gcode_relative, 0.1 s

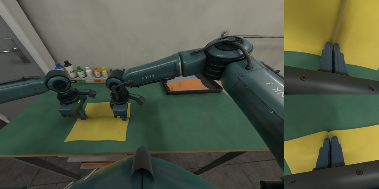R 383 85 14, 0 0 -100, -100 -2 0, 2. L 387 284 13, 0 0 -100, -100 -1 0, 2. Base. Head 0 41. Camera 112 -1 399, 75 0 -66, 0 -100 0

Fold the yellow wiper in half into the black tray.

T1 G91 G1 X0.0 Y0.1 Z2.0 A0.0 B-0.1 C-0.6 S0.0
T2 G91 G1 X0.0 Y-0.1 Z1.0 A0.0 B0.0 C0.0 S0.0
